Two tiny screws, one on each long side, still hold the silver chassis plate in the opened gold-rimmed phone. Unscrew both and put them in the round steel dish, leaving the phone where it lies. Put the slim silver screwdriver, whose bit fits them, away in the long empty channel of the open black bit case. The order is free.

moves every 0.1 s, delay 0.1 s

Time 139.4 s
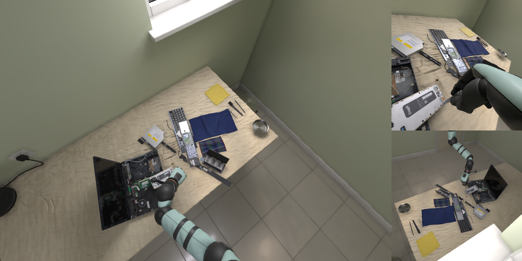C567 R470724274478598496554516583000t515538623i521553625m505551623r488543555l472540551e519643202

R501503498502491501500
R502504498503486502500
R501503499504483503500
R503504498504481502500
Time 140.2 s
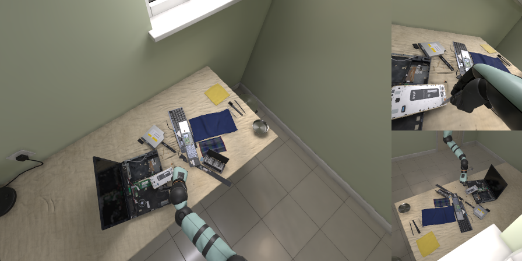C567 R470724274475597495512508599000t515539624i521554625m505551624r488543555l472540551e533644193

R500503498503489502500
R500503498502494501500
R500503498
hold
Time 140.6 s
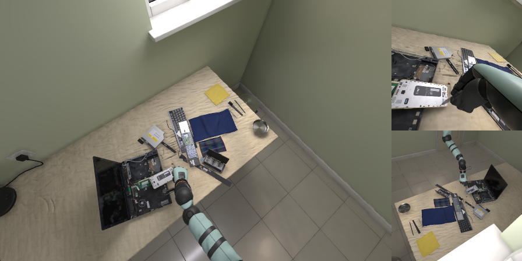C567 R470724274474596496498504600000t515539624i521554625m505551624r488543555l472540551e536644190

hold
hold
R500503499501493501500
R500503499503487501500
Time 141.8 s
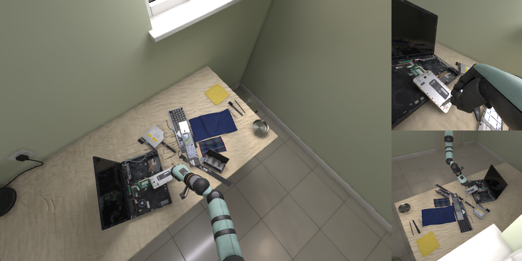C567 R470724274469595494434483573000t515539623i521554625m505551624r488543555l472540551e530644193

R501504498507474504500
R501503498507474504500
R500503498507474502500
R498502497508474501500
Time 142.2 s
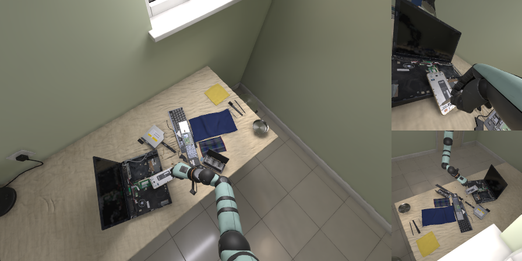C567 R471725274467594493412472539000t515539623i521554625m505551624r488543555l472540551e530643210

R498502495509474500500t500514495
R498502495510474500500
R497502494511474499500
R497502494512474498500
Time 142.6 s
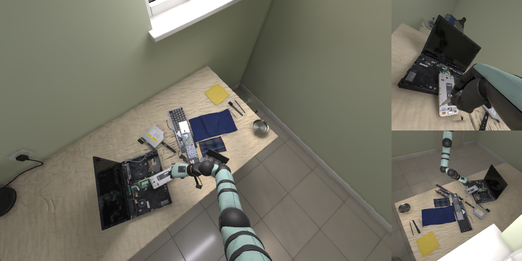C567 R471724273469595495405469499000t515539623i521554625m505551624r488543555l472540551e531638228

R498502493512474498500
R498502493511475498500
R498503494509480497500
R498503495507485498500
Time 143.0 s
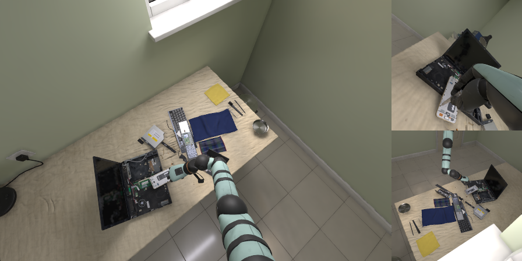C567 R470724271473596501412476459000t515539623i521553625m505551624r488543555l472540551e529634238

R499503496504491499500
hold
hold
hold
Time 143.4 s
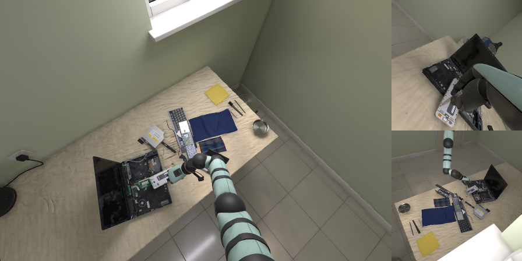C567 R470724271474596504417479449000t515538623i521553625m505551624r488543555l472540551e527633239

hold
R499503498502495499500
R499503496505488498500
R499503495508482497500
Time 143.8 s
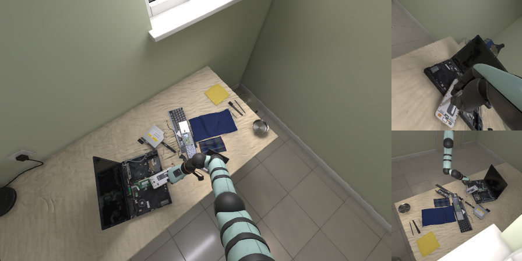C567 R470724270474596505420481444000t515538623i521553625m505550624r488543555l472540551e527633240

R500503495510478497500
R500503496511475498500
R501503497510475498500
R501503497509475498500
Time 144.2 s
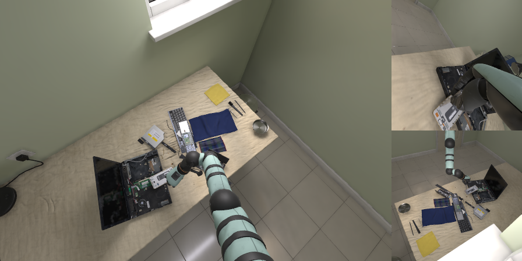C567 R470725269475596511443494418000t515539623i521554625m505550624r488543555l472540551e523632242

R501503498509475497500
R501502499508474496500
R500502499507474496500
R500502501507474496500
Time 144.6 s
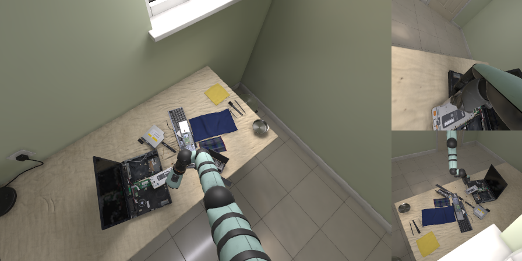C567 R470725268474596513478508403000t515539623i521554625m505550624r488543555l472540551e518630244

R501502501506474496500
R501502502506474497500
R500502503506474498500
R501502502505474498500
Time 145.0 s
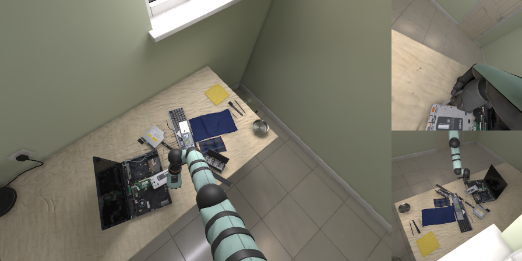C567 R471725269473595512517517403000t515539623i521554625m505550624r488543555l472540551e513628246

R500502503505475498500
R500502502504479498500
R500502501503484499500
R500502501502491499500
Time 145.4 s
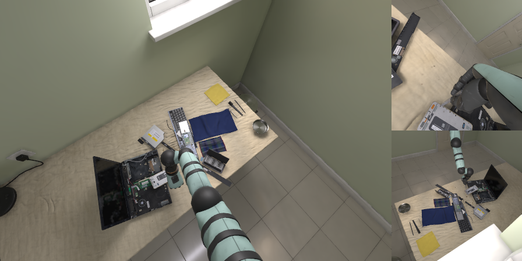C567 R472725270471595509549522415000t515539623i521554625m505550624r488543555l472540551e509628244

hold
R499502500500499500500i499488495m500498499
hold
hold
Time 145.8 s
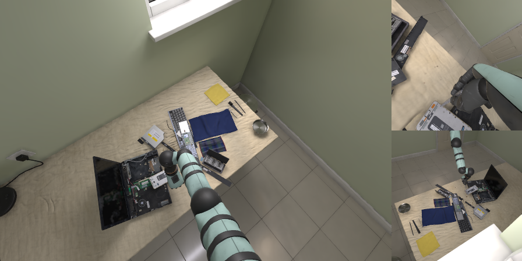C567 R472725270471595508553523419000t515539623i521554625m505550623r488543555l472540551e508629243

hold
R499500499
R499499499
R500499500
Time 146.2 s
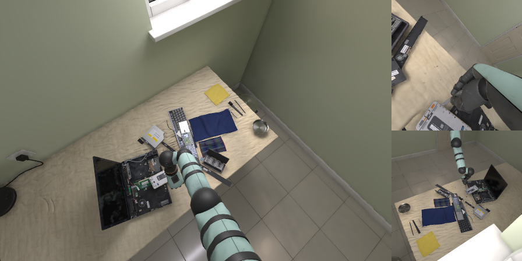C567 R472725270471595508553523419000t515539623i521554625m505551624r488543555l472540551e508629243

R500498500t501512496i499490496m500498499
R500497500t501509497i499491496m500499499
R500497500
R500497500
